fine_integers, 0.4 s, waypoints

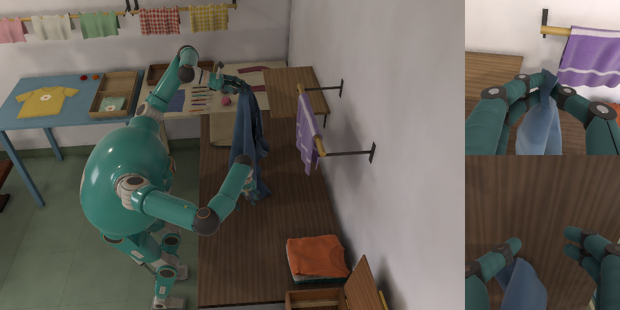R 482 -152 929, 0 0 -100, -98 -19 0, 50, tips 0 -34 146, 12 33 147, -12 33 147. L 500 111 1332, 94 0 -34, 2 -100 4, 1, tips 0 14 145, 12 -4 146, -12 -4 146. Base. Camera 447 -1220 2170, 0 74 -67, 100 -4 -5
48179,-15210,92901,24210,-20014,3,4998,0,-3427,14551,1152,3261,14678,-1151,3301,14656,50042,11087,133174,25518,554,17899,93,0,1385,14484,1151,-412,14617,-1151,-425,14633,0,0,0

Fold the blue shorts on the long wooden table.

48167,-15228,92925,24211,-20015,4,5051,0,-3477,14503,1151,3284,14677,-1152,3370,14628,50012,11085,133228,25501,557,17913,0,0,-673,13499,1151,1143,13783,-1152,1178,13791,3,-17,0
